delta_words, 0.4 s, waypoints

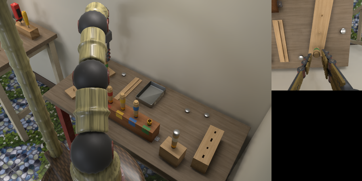R -173 932 1182, 0 100 -1, -82 0 58, 32. Camera 1871, 1 72 70, 100 -1 0

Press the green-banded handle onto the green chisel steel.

R down 8 tipaway 0
